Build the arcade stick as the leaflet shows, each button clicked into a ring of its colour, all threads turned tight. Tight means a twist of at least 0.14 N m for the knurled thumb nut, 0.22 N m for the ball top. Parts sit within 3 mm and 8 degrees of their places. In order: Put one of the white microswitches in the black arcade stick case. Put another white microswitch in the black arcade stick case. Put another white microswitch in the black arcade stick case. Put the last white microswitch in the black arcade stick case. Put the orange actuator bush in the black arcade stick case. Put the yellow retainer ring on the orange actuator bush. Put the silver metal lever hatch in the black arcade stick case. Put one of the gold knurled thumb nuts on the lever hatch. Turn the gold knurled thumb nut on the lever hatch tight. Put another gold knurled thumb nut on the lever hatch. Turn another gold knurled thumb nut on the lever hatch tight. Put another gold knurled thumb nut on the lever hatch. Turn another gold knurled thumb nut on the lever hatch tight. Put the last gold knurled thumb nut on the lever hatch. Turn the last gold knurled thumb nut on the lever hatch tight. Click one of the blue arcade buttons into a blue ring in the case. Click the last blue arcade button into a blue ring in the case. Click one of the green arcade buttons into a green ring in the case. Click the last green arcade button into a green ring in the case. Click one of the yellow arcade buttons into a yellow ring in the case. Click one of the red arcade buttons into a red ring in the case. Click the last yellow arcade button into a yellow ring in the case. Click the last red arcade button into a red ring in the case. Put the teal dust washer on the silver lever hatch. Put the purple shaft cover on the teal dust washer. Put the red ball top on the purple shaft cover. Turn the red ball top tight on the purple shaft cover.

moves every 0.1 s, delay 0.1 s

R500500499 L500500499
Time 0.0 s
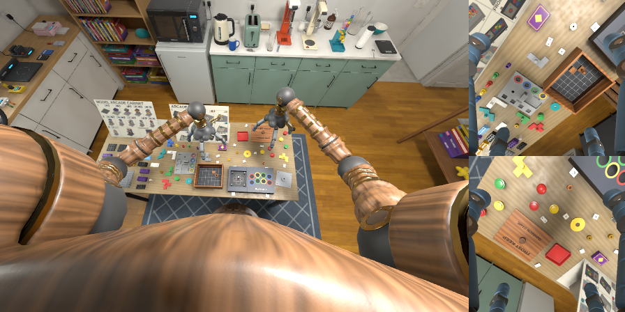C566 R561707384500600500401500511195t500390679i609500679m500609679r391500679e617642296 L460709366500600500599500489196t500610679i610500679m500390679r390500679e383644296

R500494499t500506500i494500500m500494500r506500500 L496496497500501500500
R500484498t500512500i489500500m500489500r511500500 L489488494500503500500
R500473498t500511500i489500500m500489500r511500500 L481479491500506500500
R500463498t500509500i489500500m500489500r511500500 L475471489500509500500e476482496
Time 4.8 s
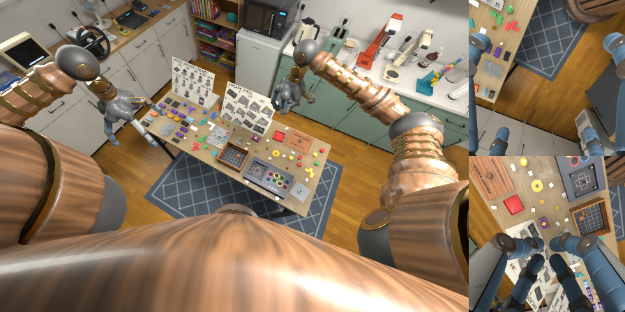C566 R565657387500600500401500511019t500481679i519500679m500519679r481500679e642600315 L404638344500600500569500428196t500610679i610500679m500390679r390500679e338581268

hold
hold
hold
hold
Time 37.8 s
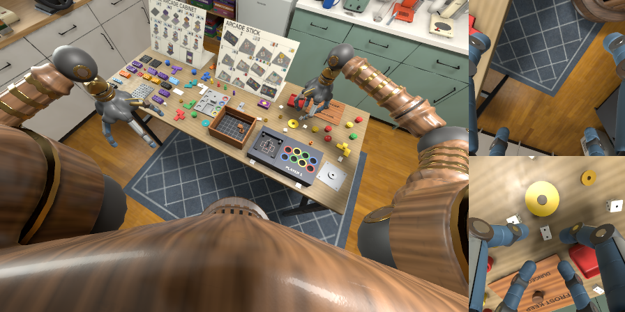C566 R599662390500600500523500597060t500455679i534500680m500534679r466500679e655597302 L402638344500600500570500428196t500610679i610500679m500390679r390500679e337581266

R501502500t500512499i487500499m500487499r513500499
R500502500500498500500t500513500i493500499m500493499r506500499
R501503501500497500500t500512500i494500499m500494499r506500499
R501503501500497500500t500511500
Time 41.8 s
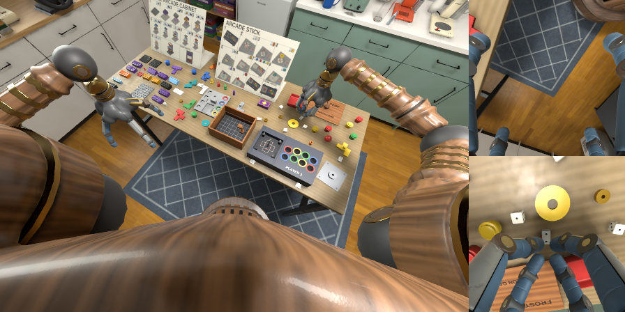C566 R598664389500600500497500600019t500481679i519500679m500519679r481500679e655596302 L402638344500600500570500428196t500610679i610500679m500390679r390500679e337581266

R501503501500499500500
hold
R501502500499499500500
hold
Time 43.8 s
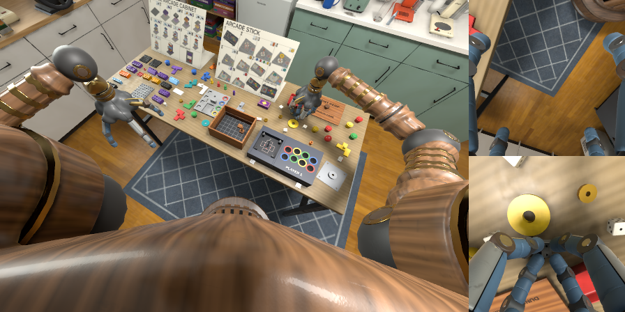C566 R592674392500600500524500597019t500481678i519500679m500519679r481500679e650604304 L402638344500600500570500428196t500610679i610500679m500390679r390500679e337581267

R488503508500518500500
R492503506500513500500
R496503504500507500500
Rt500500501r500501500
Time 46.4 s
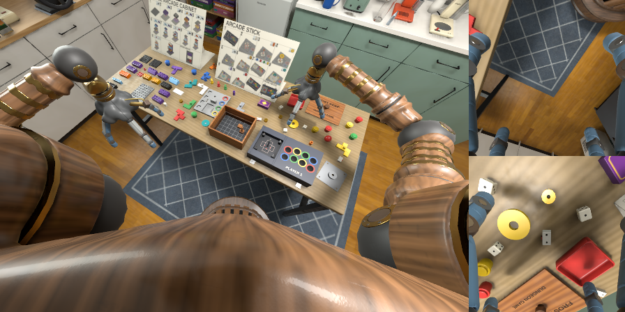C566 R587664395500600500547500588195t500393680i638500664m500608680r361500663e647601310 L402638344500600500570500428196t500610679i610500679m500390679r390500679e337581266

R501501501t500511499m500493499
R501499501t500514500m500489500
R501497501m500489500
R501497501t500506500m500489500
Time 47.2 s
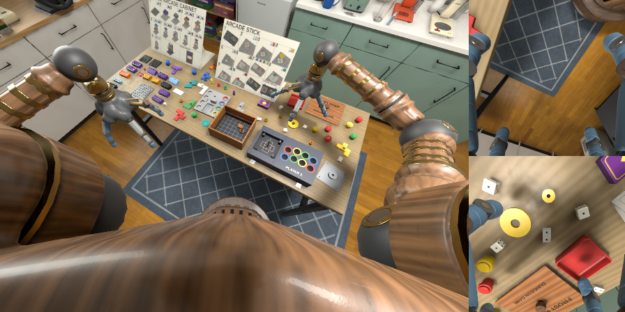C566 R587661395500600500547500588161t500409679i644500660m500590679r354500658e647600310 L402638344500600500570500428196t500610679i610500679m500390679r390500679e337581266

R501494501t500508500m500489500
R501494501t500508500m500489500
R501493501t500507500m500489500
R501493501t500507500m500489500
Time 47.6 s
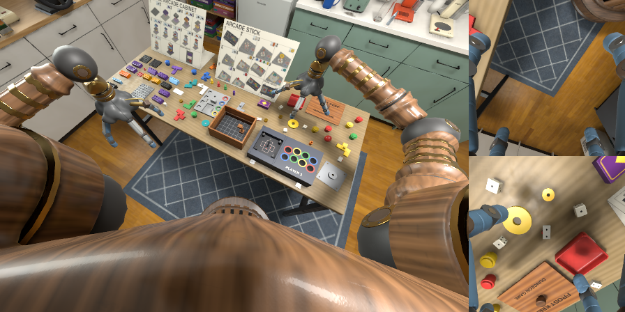C566 R587658395500600500547499588139t500418679i644500660m500576679r354500658e647599310 L402638344500600500570500428196t500610679i610500679m500390679r390500679e337581266

R501494501t500507500m500488500
R501495501500502500500t500508500m500488500
R501497501500505500500t500508500m500488500e500494503
R501499501500508501500t500511500m500487500e499495504
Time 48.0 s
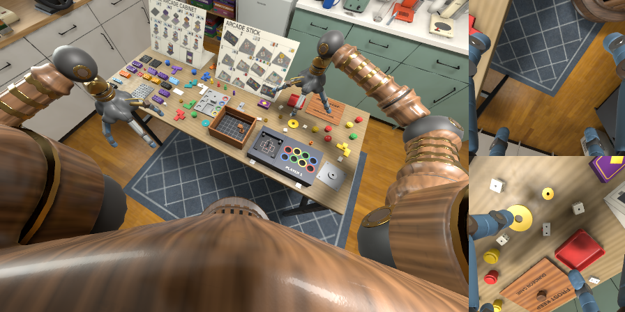C566 R587654395500600501549499587114t500428679i644500660m500561679r354500658e648597311 L402638344500600500570500428196t500610679i610500679m500390679r390500679e337581266

R502500501500510501500t500512500m500487500
R502501501500511500500t500512500m500487500
R501501500499511500500t500512500m500487500
R501501500499511500500t500513500m500487500
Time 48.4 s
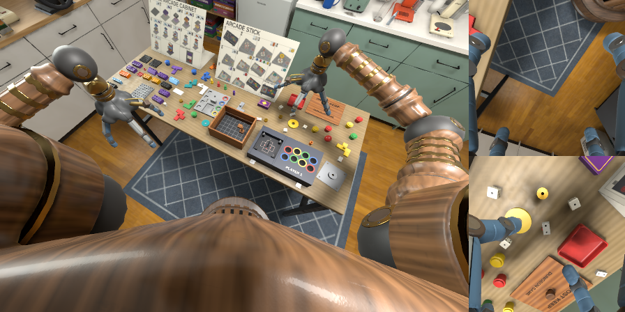C566 R587653395500600501560499580088t500440679i644500660m500548679r354500658e648597311 L402638344500600500570500428196t500610679i610500679m500390679r390500679e337581266

R501501501500510500500t500513500m500486500
R501501501500510500500t500513499m500488499
R501500501500511500500t500513500m500493499
R501500501500511500500t500512500m500496499
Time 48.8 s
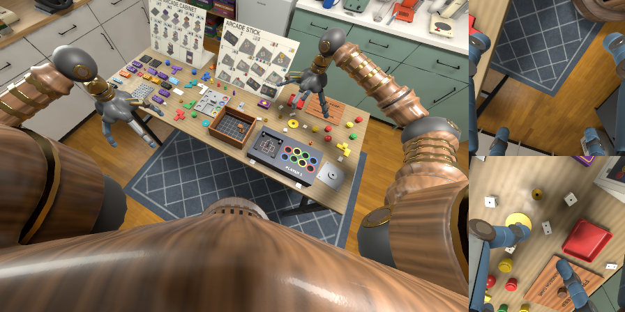C566 R587652395500600500574500567053t500458679i644500660m500531679r354500658e647599311 L402638344500600500570500428196t500610679i610500679m500390679r390500679e337581266

R501501500500511500500e499497503
R501502500500511500500t500501499i501500499m500494498r501500501e502490503
R502501501500510500500t500501500i502500498m500499500r500500499e504484504
R502501501500510501500t500502500m500499500e503487503
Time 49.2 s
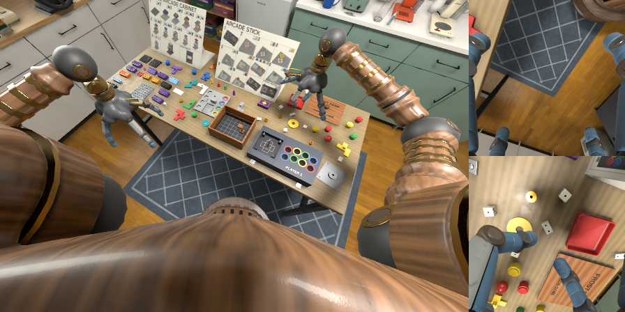C566 R587652395500600500584499554041t500467679i643500660m500527678r355500658e648596311 L402638344500600500570500428196t500610679i610500679m500390679r390500679e337581266

R501502501500511501500t500506498i500500499m500497498r502500501
R502502501500511500500t500501500i503500497m500502501r497500497
R501503501500510500500t500501500m501500500
R501503500500510500500t500502499i503500498m500497499r496500497
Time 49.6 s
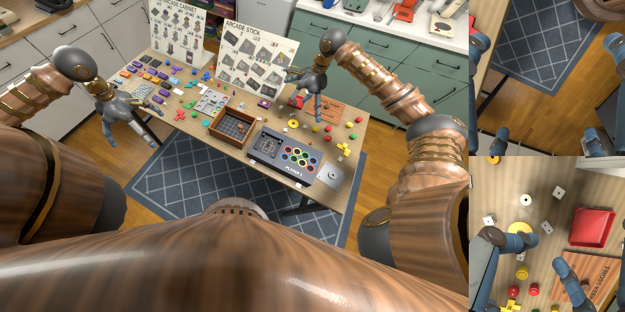C566 R588652395500600500591500541035t500471678i641500662m500526677r360500663e648596311 L402638344500600500570500428196t500610679i610500679m500390679r390500679e337581266

R501505500500507500500t500500501i505500496m500502501r494500495
R501508501500504500500t500501500m500499500r495500496
R501511501t500502500i499500500m500497499r501500500
R501512501t500501500i502500498m500502500r499500499
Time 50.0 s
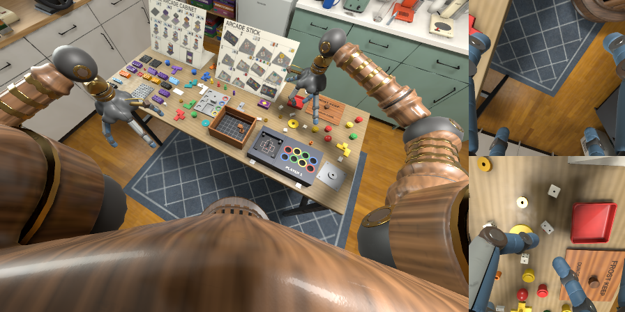C566 R588653395500600501595500531037t500471679i645500659m500527678r355500659e648598310 L402638344500600500570500428196t500610679i610500679m500390679r390500679e337581266

R501512501m500503501
R501511501t500499501i505500496
R501510501i505500496e499499502
R501510501i503500497e499498502
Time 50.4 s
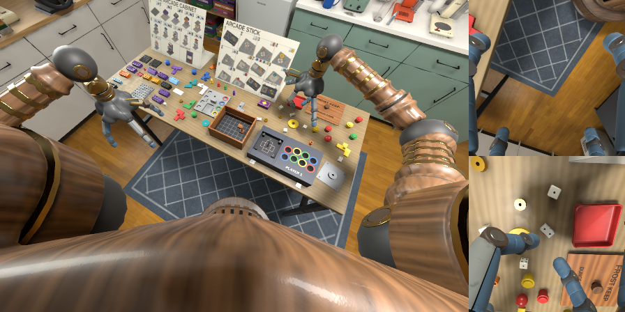C566 R588658395500600500595500530037t500471679i644500659m500528679r354500658e647600310 L402638344500600500570500428196t500610679i610500679m500390679r390500679e337581266

R501509501i501500499
R501509501i501500499
R502508501
R502508501
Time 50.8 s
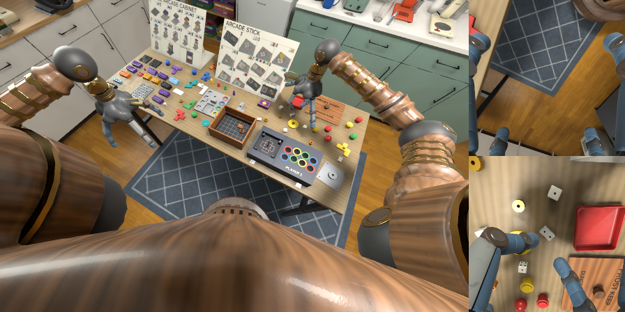C566 R588661395500600501595500531038t500471679i644500659m500529679r354500658e647602309 L402638344500600500570500428196t500610679i610500679m500390679r390500679e337581266

R501507501
R501507501
R501506501
R501505500
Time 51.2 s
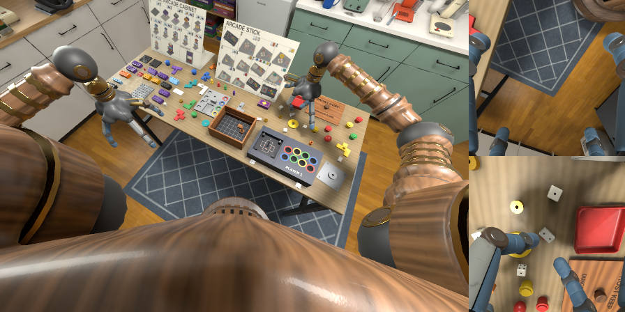C566 R588663395500600500595500531038t500471679i644500659m500529679r354500658e647603309 L402638344500600500570500428196t500610679i610500679m500390679r390500679e337581266

hold
hold
R501511503499501501500
R501520504499502501500
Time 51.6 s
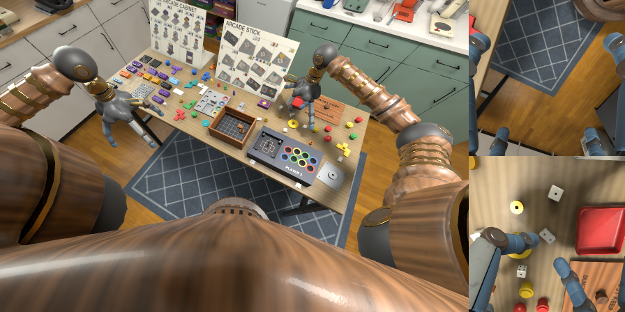C566 R588664395500600501595500531038t500471679i644500659m500529679r354500658e647603309 L402638344500600500570500428196t500610679i610500679m500390679r390500679e337581266

R500523503500502500500
R500520502e497503502
R500518501
R501516501
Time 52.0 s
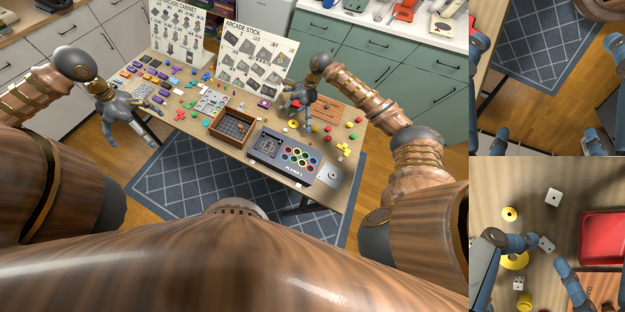C566 R587672396500600500596500528038t500471679i644500659m500529679r354500658e645606309 L402638344500600500570500428196t500610679i610500679m500390679r390500679e337581266

R501511501
hold
hold
Rt500503500m500497500
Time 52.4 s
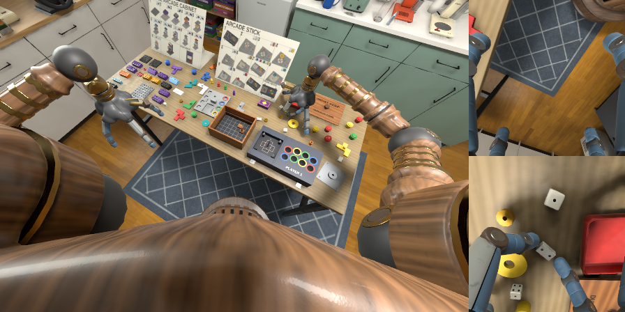C566 R587675396500600500596500528038t500471679i644500659m500529679r354500658e644608308 L403638344500600500570500428196t500610679i610500679m500390679r390500679e337581266

Rt500505500m500495500
Rt500505500
Rt500505500m500495500
Rt500505500m500495500
Rt500503498i500500499m500495498r502500502
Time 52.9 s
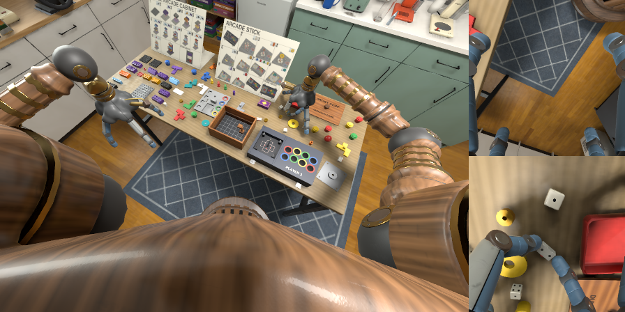C566 R588675396500600500596500528028t500477679i644500659m500524679r354500658e644608308 L403638344500600500570500428196t500610679i610500679m500390679r390500679e337581267

Rt500503498i498500502r505500504
Rt500504498i496500503m500494497r506500505
Ri498500502r505500504
Ri498500501r506500505
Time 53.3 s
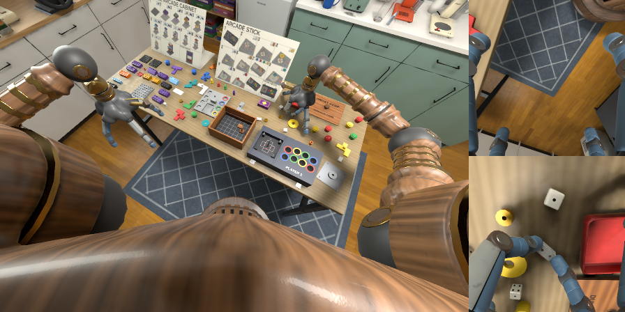C566 R588676396500600500596500528024t500478679i640500663m500522679r359500661e644608308 L403638344500600500570500428196t500610679i610500679m500390679r390500679e337581266

Rr506500505
hold
R501504501i503500498r501500501
hold
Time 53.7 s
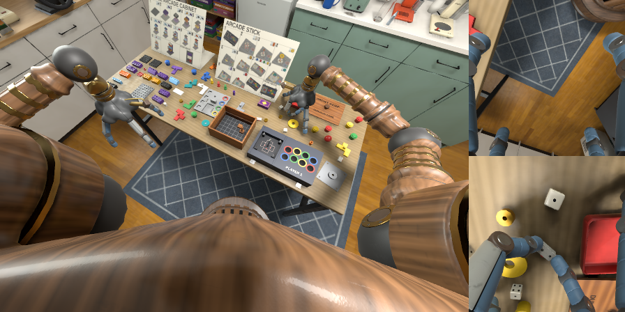C566 R588675396500600500596500528024t500479679i633500668m500522679r365500667e644608308 L403638344500600500570500428196t500610679i610500679m500390679r390500679e337581267

Rr498500498
hold
hold
R501503501
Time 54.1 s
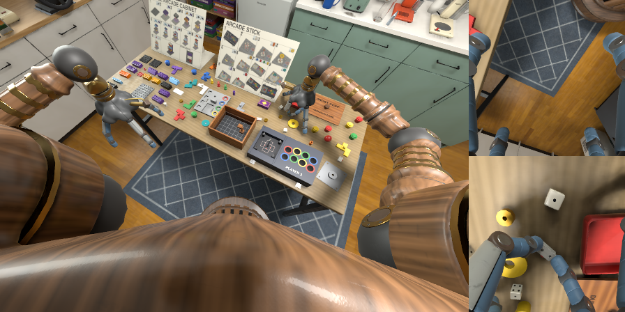C566 R588676396500600500596500528024t500479679i637500665m500522679r366500667e644608308 L403638344500600500570500428196t500610679i610500679m500390679r390500679e337581267

R501502501
R501501501
R501499501
R501494500
R501487500
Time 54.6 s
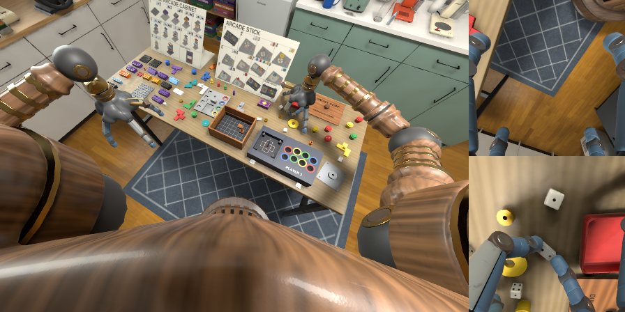C566 R587675396500600500596500528024t500479679i637500665m500522679r368500669e644608308 L403638344500600500570500428196t500610679i610500679m500390679r390500679e337581266

R501477501
R499469500e504482507
R494468492e505481506
R488471484499496500500
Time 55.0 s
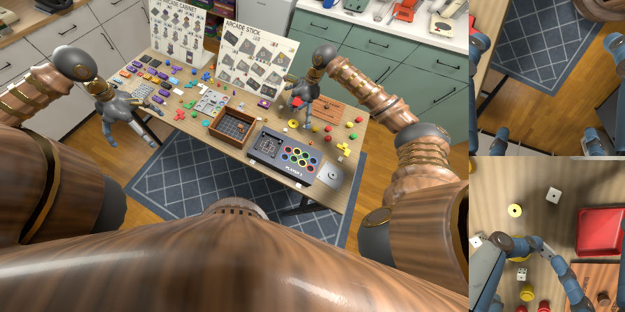C566 R586661394500600501596500528024t500479679i638500665m500522679r368500669e647602309 L402638344500600500570500428196t500610679i610500679m500390679r390500679e337581266

R486481480499480500500
R484491477499462500500e506487500
R478495469499453500500e506486500
R472493462499451501500e505487501
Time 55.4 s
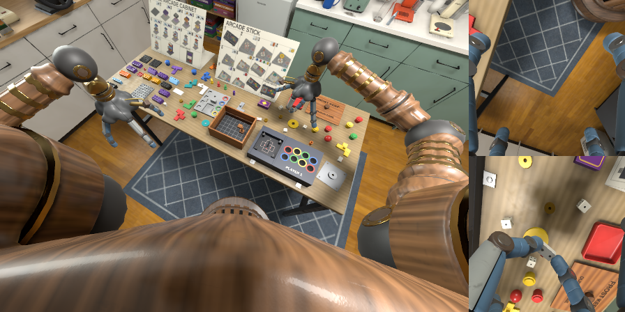C566 R578654383501600501572499570024t500479679i638500665m500522679r368500669e650597308 L402638344500600500570500428196t500610679i610500679m500390679r390500679e337581266

R468493458499452501500e503488503
R468492458499452500500e501487506
R468492457499452500500e498486509
R469492458499452500500e496486512
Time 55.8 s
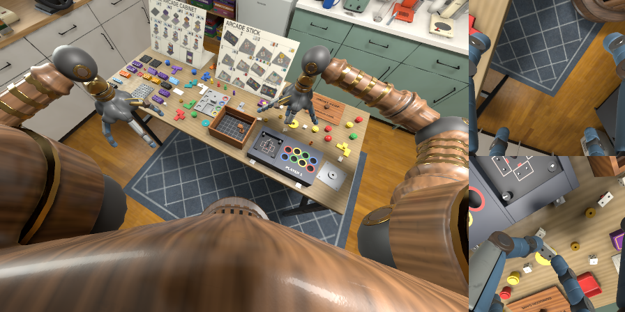C566 R564650364501600501506499600024t500479679i638500665m500522679r368500669e652593308 L403638344500600500570500428196t500610679i610500679m500390679r390500679e337581267

R469493458498452501500e492486516
R469492458498452501500e489485519
R471493462499452500500
R475496466499454500500
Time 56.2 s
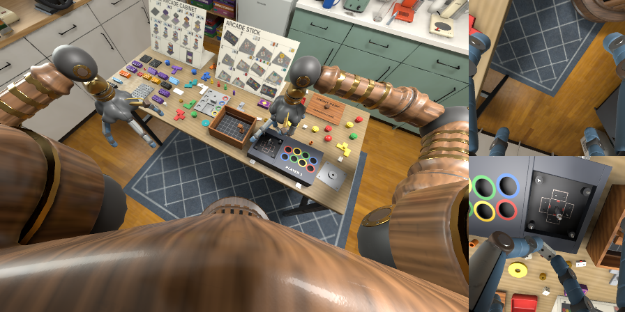C566 R550646346501600501438500578024t500479679i638500665m500522679r368500669e650587313 L403638344500600500570500428196t500610679i610500679m500390679r390500679e337581267

R479504472499465501500
R484514479499478501500
R490528487499490500500
R496538495499497500500e490515505
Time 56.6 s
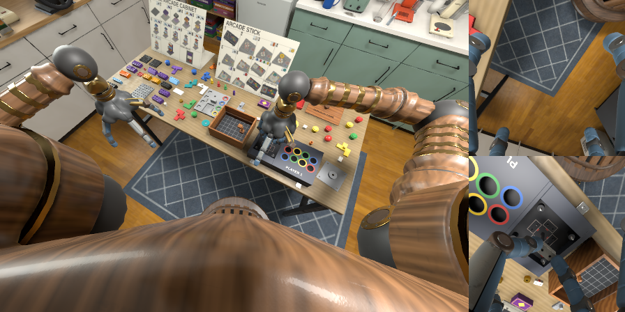C566 R543651336501600501413500549024t500479679i638500665m500522679r368500669e646589316 L403638344500600500570500428196t500610679i610500679m500390679r390500679e337581267

R500535499e493513502
R501526501e494510502
R501514501
R501505501
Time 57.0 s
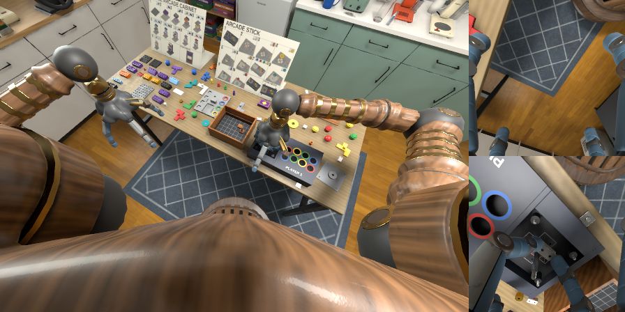C566 R542663335501600500413501549024t500479679i638500665m500522679r368500669e646594315 L403638344500600500570500428196t500610679i610500679m500390679r390500679e337581267

hold
hold
R501506499
R501511498500499501500
R501513499
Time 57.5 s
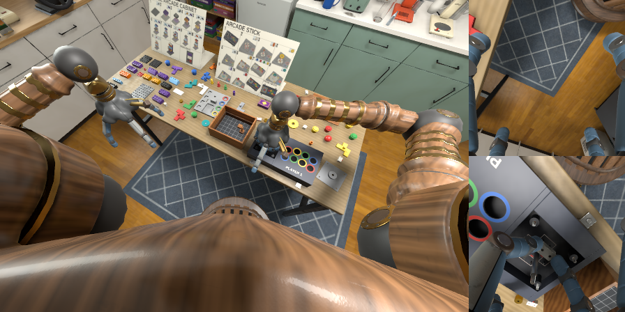C566 R542665335500600500413500549024t500479679i638500665m500522679r368500669e646596314 L403638344500600500570500428196t500610679i610500679m500390679r390500679e337581267

R501512501
R501509501
Rt500503499m500496499r495500497
Rt500501500m500499500r498500499
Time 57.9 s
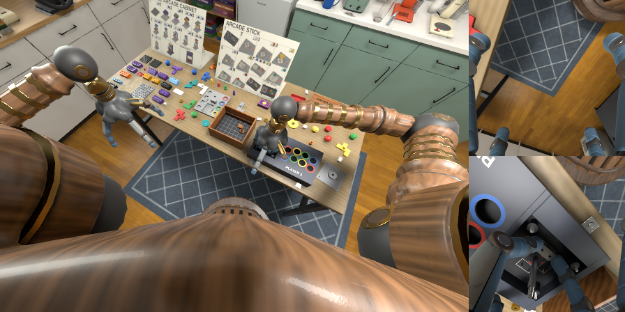C566 R542668335500600500413500548024t500479679i638500665m500522679r367500669e646597313 L403638344500600500570500428196t500610679i610500679m500390679r390500679e337581267

Rt500499500m500501500r501500500
Rt500498500r502500502
Rt500498499m500502499r503500502
Rt500497500m500503500r499500500
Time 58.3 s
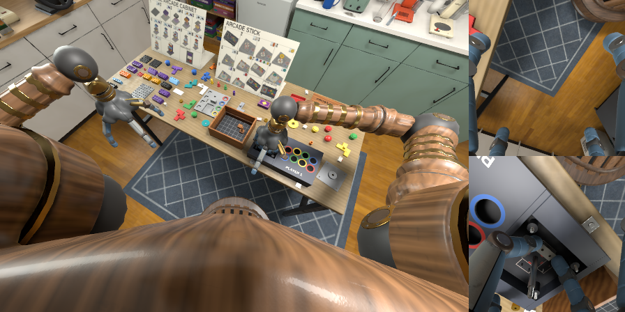C566 R542668335500600500413500548027t500477679i638500665m500524679r368500669e646597313 L403638344500600500570500428196t500610679i610500679m500390679r390500679e337581267

Rt500497500i501500499m500503500r498500499
Ri505500496r492500494
Ri506500495r490500492
Ri505500496r491500492
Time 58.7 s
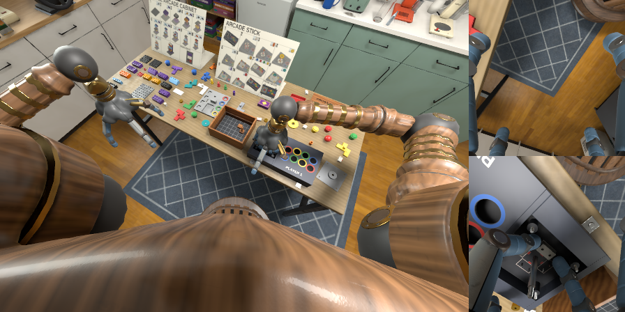C566 R542668335500600500413500548033t500474679i640500663m500526679r363500665e646597313 L403638344500600500570500428196t500610679i610500679m500390679r390500679e337581267

Ri505500495r492500493
Rr495500496
Ri504500496r497500497
R501500501r495500496
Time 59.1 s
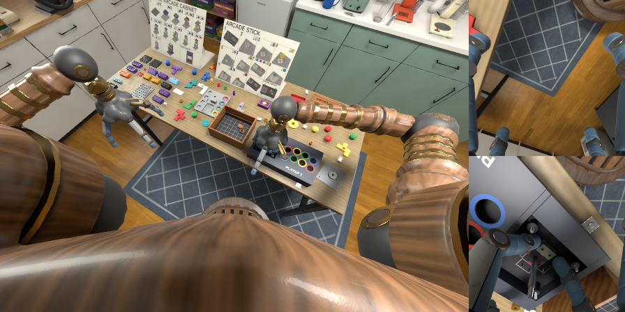C566 R542668335500600500413500548033t500474679i641500662m500526679r358500661e646597313 L403638344500600500570500428196t500610679i610500679m500390679r390500679e337581267

R501490501i505500496
R501478501i505500496r497500497
R501466501i505500496
R500459504499501500500t500498500i502500498m500502500r499500499e493476518
